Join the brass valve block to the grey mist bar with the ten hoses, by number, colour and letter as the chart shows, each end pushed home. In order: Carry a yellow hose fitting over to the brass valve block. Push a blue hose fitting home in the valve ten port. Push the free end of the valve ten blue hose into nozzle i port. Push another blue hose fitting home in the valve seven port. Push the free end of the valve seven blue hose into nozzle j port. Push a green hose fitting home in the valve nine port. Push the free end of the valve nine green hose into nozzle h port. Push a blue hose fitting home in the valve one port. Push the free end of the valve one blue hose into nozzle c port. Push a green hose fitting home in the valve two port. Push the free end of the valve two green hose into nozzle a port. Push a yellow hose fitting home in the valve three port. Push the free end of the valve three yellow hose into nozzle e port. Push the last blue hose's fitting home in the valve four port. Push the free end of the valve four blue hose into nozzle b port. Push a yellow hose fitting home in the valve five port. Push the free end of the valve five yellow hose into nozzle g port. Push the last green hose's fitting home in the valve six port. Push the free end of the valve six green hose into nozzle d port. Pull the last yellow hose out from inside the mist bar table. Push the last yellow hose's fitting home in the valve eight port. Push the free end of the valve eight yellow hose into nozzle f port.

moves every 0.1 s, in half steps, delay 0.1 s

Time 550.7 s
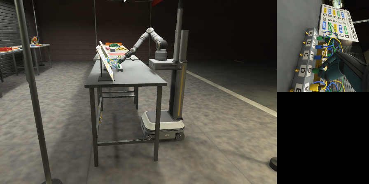C518 R444584752443579522447485417000t509532604i513550607m506537557e533498795

Rt504502500m500500501
Rt504501500i501493498m500500502
Ri501494498
Rt503500500i500495499m500500502
R500500500t503496500i500500499m500500502
R500498500t503492500i500506499
R500496500t503490501i500508499m500500502
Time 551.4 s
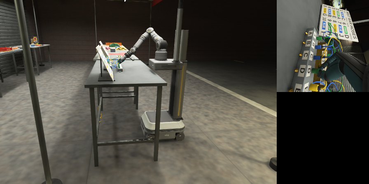C518 R444584752443579522447485417000t510531604i513550607m506537559e533497795

Rt502492500i500508499
R500494498t500496500i499504500m500500502
R505490497
R511482496
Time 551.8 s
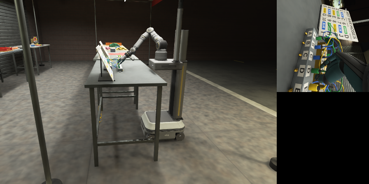C518 R444584752443579522447485417013t513521604i513558605m506536561e533497795

R519456497
R524416502i500499500
R529380510
R532356527
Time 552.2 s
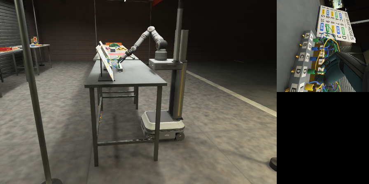C518 R446580752443579522446485417014t512521604i512558605m506536562e537492794

R539356552
R551370580
R561392608e649514520
R570418626
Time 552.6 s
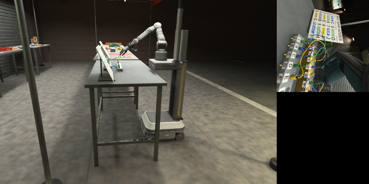C518 R452557758443579522446485417014t512521604i512557605m506536562e555483791

R567446621
R556478601
R540500573
R523514546
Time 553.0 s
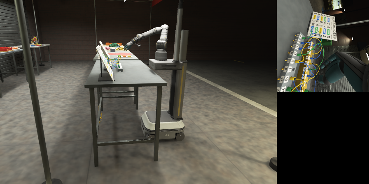C518 R462547775443579522447485417014t512521604i512557605m506536562e575489795

R513516524
R504512511
hold
hold
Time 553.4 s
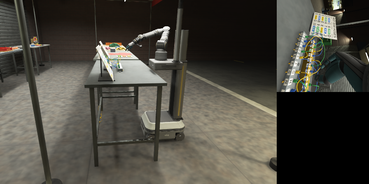C518 R465549781443579522447485417014t512521604i512557605m506536562e579493797

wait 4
R496500499
hold
hold
hold
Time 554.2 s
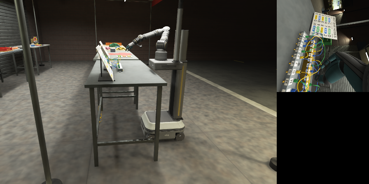C518 R465549781443579522447485417014t512521604i512557605m506536562e579493797

hold
E507498
E529493
E562486
E597479
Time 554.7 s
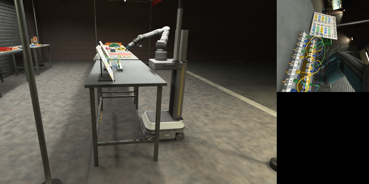C518 R465549781443579522447485417014t512521604i512557605m506536562e579493797

E625473
E642469
E644468
E631471
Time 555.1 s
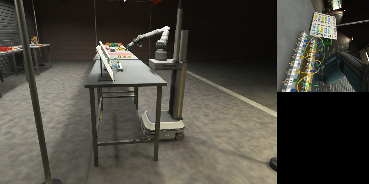C518 R465549781443579522447485417014t512521604i512557605m506536562e579493797

E605477
E568485
hold
hold
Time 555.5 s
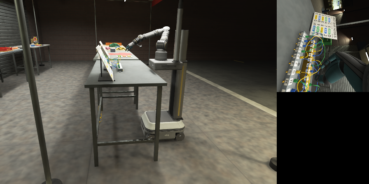C518 R465549781443579522447485417014t512521604i512557605m506536562e579493797

hold
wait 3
E501500
E512501
E536503
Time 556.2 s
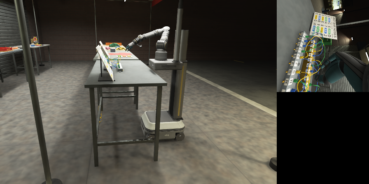C518 R465549781443579522447485417014t512521604i512557605m506536562e579493797

E569506
E603509
E631511
E650512
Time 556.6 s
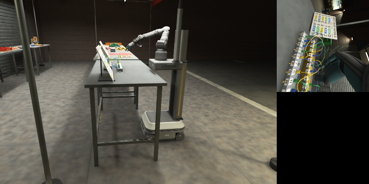C518 R465549781443579522447485417014t512521604i512557605m506536562e579493797

E656513
E650512
E632511
E603508
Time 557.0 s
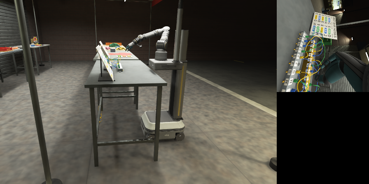C518 R465549781443579522447485417014t512521604i512557605m506536562e579493797

E566506
hold
hold
hold
